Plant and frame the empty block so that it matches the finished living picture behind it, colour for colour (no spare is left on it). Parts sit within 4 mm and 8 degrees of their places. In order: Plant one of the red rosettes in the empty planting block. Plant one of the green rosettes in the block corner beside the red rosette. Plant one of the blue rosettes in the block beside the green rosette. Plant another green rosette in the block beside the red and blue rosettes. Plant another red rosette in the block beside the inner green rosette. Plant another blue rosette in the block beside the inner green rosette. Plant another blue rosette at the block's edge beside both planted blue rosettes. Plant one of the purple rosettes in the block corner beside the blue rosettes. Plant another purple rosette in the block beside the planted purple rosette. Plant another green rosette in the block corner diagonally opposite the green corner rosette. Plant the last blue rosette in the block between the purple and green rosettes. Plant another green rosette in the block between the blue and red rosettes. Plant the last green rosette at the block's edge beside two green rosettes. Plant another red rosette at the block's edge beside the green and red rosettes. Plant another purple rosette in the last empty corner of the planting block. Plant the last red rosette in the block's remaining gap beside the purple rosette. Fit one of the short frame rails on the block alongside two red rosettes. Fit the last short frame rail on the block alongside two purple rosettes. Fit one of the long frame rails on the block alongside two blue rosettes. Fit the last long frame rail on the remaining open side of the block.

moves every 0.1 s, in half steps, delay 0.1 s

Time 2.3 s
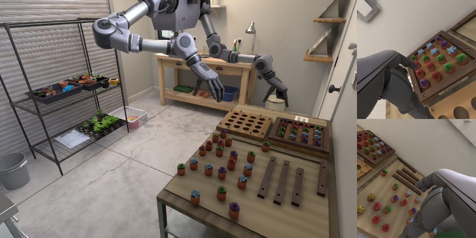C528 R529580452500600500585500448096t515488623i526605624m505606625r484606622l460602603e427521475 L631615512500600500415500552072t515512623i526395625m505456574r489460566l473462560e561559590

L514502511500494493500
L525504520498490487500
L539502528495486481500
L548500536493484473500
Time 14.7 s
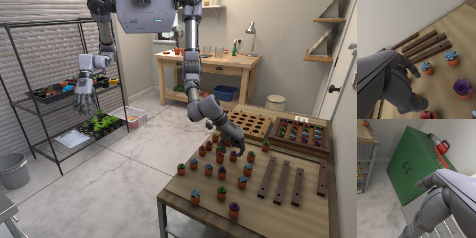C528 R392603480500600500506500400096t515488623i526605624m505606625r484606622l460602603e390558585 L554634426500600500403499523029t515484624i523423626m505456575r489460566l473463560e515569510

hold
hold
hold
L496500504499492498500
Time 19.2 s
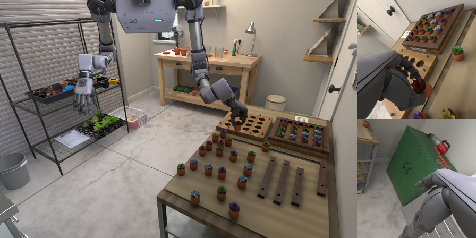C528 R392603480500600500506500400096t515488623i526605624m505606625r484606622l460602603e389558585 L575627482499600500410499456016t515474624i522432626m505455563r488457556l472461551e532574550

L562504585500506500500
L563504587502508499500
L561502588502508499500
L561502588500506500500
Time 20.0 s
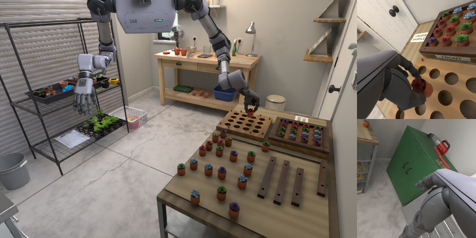C528 R392603480500600500506500400096t515488623i526605624m505606625r484606622l460602603e389558585 L603629521500600500406500465016t515474624i522432626m505455563r488457555l472461551e569544585

L547502564500506500500
L531502545
L517500525500502500500
hold
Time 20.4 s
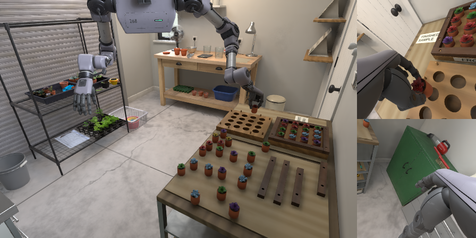C528 R392603480500600500506500400096t515488623i526605624m505606625r484606622l460602603e389558585 L610629531500600500405500469016t515474624i522432626m505455563r488457555l472461551e577531588

hold
hold
L499520498
L498540496
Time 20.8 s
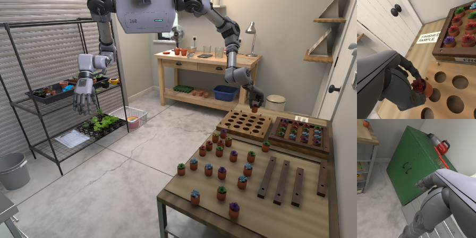C528 R392603480500600500506500400096t515488623i526605624m505606625r484606622l460602603e390558585 L611631531500600500405500469016t515474624i522432626m505455563r488457555l472461551e576533588

L496548496
L499544498
L500538500
L498532501
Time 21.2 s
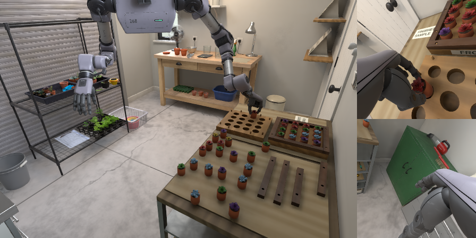C528 R392603480500600500506500400096t515488623i526605624m505606625r484606622l460602603e390558585 L610641531499600500405499469016t515474624i522432626m505455563r488457555l472461551e566544586

L500518500
hold
hold
hold
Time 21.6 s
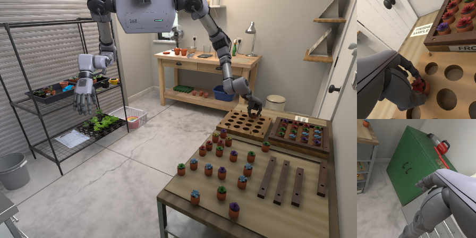C528 R392603480500600500506500400096t515488623i526605624m505606625r484606622l460602603e390558585 L610643531500600500405500469016t515474624i522432626m505455563r488457555l472461551e564547586

hold
hold
Lt504489497i499513496l500499500
L501500502
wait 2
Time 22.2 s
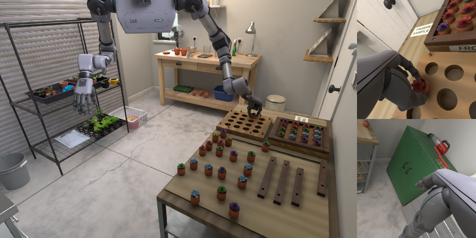C528 R392603480500600500506500400096t515488623i526605624m505606625r484606622l460602603e389558585 L610643531500600500405500469016t516475624i522433625m505455563r488457555l472460551e564547586

hold
Lt500494499i499506499
L500502500t499500500i500500501
Lt500501500i500499500
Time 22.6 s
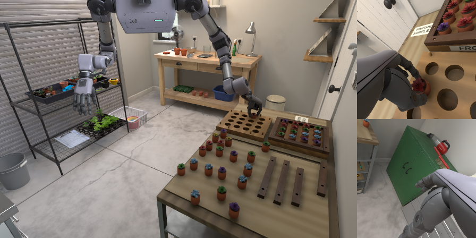C528 R392603480500600500506500400096t515488623i526605624m505606625r484606622l460602603e389558585 L610643531500600500405500469017t516476624i522432626m505455563r488457555l472460551e564547586

hold
L500500500t501501500i500499499
hold
L500496500t500505500i500495500m500500501
L500476500m500501505r500502505l500501504
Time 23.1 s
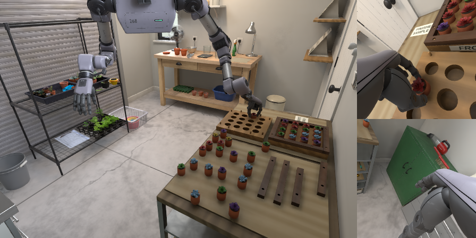C528 R392603480500600500506500400096t515488623i526605624m505606625r484606622l460602603e390558585 L610643531500600500405500469020t516477624i523430625m505455563r488457555l472460551e564546586

L500452496t499501500i500498500m500502507r500501505
L498438470t499503500i500497500m500502508r500501505l500501504
L495440440i500497500m500500506r500501505l500501504
L490468413m500499504r500501505l500501504
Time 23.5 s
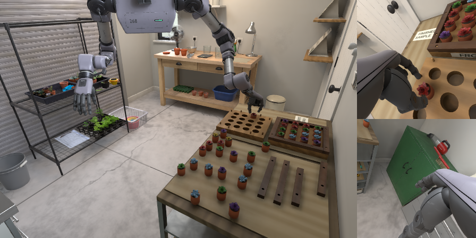C528 R392603480500600500506500400096t515488623i526605624m505606625r484606622l460602603e389558585 L610633526500600500405500469025t515481624i523426625m505457571r488458561l473461555e573539585

L490496398500500500500r500501504l500501504
L486508391t500501500l500501502
L489508392m500500501r500501501
L488508390
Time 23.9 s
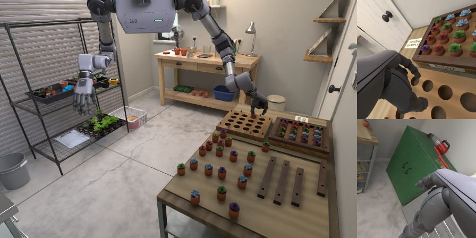C528 R392603480500600500506500400096t515488623i526605624m505606625r484606622l460602603e390558585 L607631504500600500405500469028t515483624i523424625m505456573r489460565l473462559e563556569

L488508390
L487508393
L488508390
L490508394
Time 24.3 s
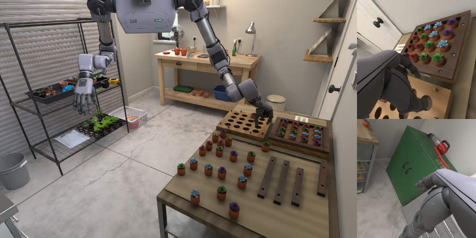C528 R392603480500600500506500400096t515488623i526605624m505606625r484606622l460602603e390558585 L605633480499600500405500469029t515484624i523424625m505456574r489460566l473462559e553567545

L490508394499500498500
L490506416
L492504439
L498504470
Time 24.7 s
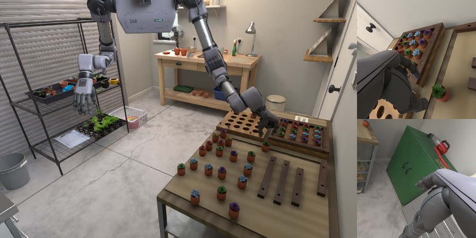C528 R392603480500600500506500400096t515488623i526605624m505606625r484606622l460602603e390558585 L602634459500600500405500469029t515484624i523424625m505456574r489460566l473462559e546568523

L499502489
hold
hold
L500520500
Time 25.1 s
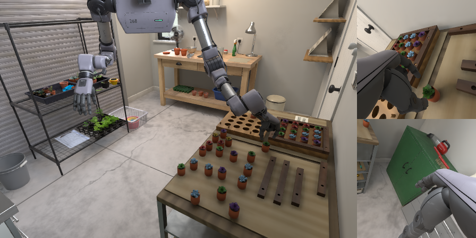C528 R392603480500600500506500400096t515488623i526605624m505606625r484606622l460602603e390558585 L602635456500600500405500469029t515484624i523424625m505456574r489460566l473462559e545568522

L498542501t500498500i500501500
L496546500t500495500i500505500
L496542500t500491500i499508500
L500524500t500490500i499510500
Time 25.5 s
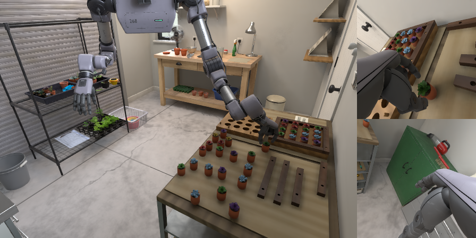C528 R392603480500600500506500400096t515488623i526605624m505606625r484606622l460602603e390558585 L602643456500600500405500469025t515481624i523426625m505456574r489460566l473462559e543567517

L500508500t500496499i500503499
Lt501493498i500506498m500500497r500499498l500500498
Lt501489497i499509497r500500497
Lt501490498m500500497l500500497
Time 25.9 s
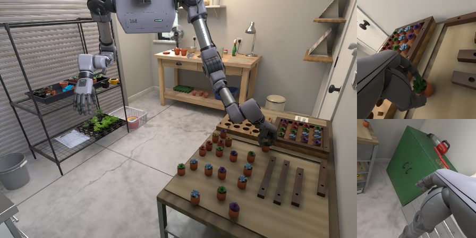C528 R392603480500600500506500400096t515488623i526605624m505606625r484606622l460602603e390558585 L602645456500600500405500469016t515475624i522431625m505456573r489460565l473462558e543567517

Li499510498m500500497r500500497
L500494500m500500497r500500497l500500498
L500472500m500500497l500500498
L502446504m500500497r500500497l500500498
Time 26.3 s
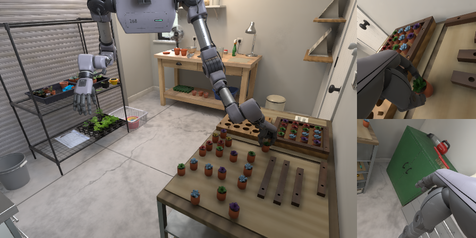C528 R392603480500600500506500400096t515488623i526605624m505606625r484606622l460602603e389558585 L601644456500600500405500469016t514475624i522432625m505456569r489460561l473462556e543568519

L507424514
L511416530t502490498m500500497r500499497l500499498
L518442563
L526480592m500500497r500499498l500499498
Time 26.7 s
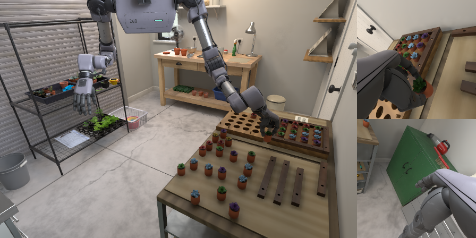C528 R392603480500600500506500400096t515488623i526605624m505606625r484606622l460602603e389558585 L603628461501600499405500469016t514475624i522432625m505456566r488459558l473462553e550568533

L530498606
L531502607
L531506607m500499499r500498499l500499499
L530506606
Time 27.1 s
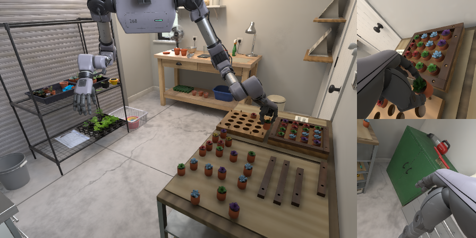C528 R392603480500600500506500400096t515488623i526605624m505606625r484606622l460602603e389558585 L610627484501600500405500469016t514475624i522432625m505456563r488459556l473461552e562561556

L531506607
L530506606
L530504601
L530504601
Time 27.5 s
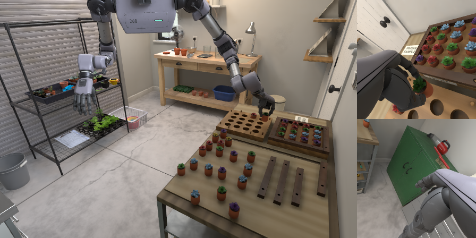C528 R392603480500600500506500400096t515488623i526605624m505606625r484606622l460602603e389558585 L616629508500600500405500469016t514475624i522432625m505455563r488457556l472460551e574544575

L523504582
L515502557
L508500530
L504500509
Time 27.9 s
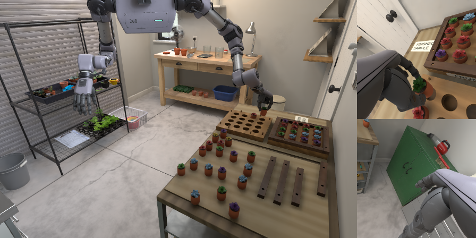C528 R392603480500600500506500400096t515488623i526605624m505606625r484606622l460602603e389558585 L621629524500600500405500469016t514475624i522432625m505455563r488457556l472460551e581532581

hold
L500500500
L500502500
L502520499
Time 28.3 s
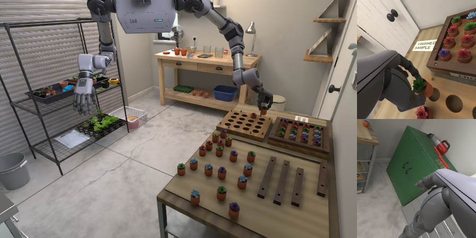C528 R392603480500600500506500400096t515488623i526605624m505606625r484606622l460602603e390558585 L621629524500600500405500469016t514475624i522432625m505455563r488457556l472460551e580533581

L503538501
L500546500
L501544502
L498542501
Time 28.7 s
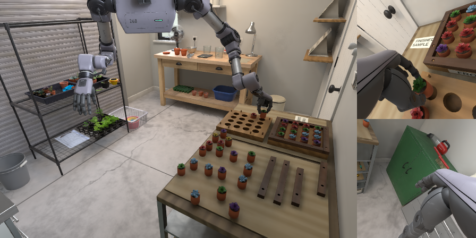C528 R392603480500600500506500400096t515488623i526605624m505606625r484606622l460602603e390558585 L621637524500600500405500469016t514475624i522432625m505455563r488457556l472460551e572544580

L498532501
L500518500
hold
L500500500t503491498l500499500
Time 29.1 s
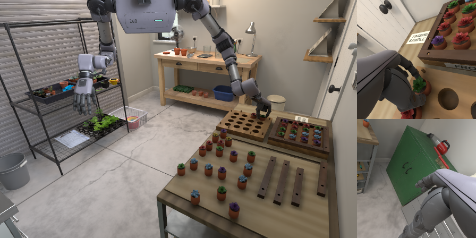C528 R392603480500600500506500400096t515488623i526605624m505606625r484606622l460602603e390558585 L621643524500600500405500469016t514475624i522432625m505455563r488457556l472460551e568548578

hold
Lt502493499i499507498
L500502500t500497500i500503500l500501500
Lt499500500i500499500
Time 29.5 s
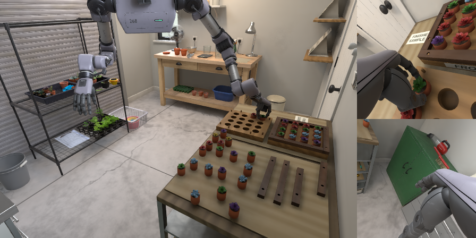C528 R392603480500600500506500400096t515488623i526605624m505606625r484606622l460602603e390558585 L621643524500600500405500469017t515475624i522431625m505455563r488457556l472460551e568548578

L500502500t499500500
Lt500501500i500499500
Li500499500
Lt500503500i500497500
L500498500t500504500i500496500
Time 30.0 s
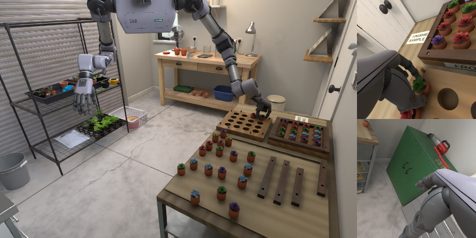C528 R392603480500600500506500400096t515488623i526605624m505606625r484606622l460602603e389558585 L621643524500600500405500469019t514477624i523430625m505455563r488457556l472460551e568548578

L500476500t500504500m500501502r500501502l500500501
L500452496t500502500i500499500m500501506r500501505l500501504
L491438478500506500500t500504500i500497500m500502507r500501505l501502505
L476438452501514502500m500501507r500501505l501502506
